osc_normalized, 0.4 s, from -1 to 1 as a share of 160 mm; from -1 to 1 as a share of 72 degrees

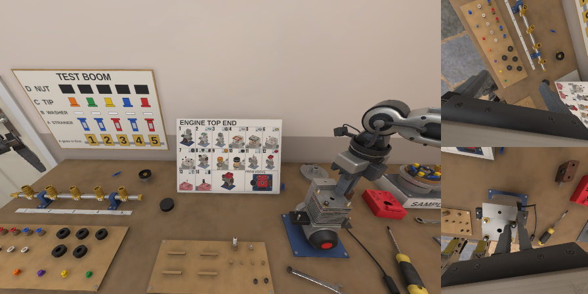R 383 -387 198, 0 0 -100, 19 -98 0, 15. L 410 361 312, 27 11 -96, 66 -75 10, 110. Base. Camera 128 -14 542, 82 -13 -55, -16 -99 0

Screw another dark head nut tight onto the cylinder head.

[0.010, -0.017, 0.000, -0.003, 0.000, 0.480, 0.72, 0.000, 0.000, 0.000, 0.000, 0.000, 0.000, -1.00, 0.000, 0.000, 0.000]
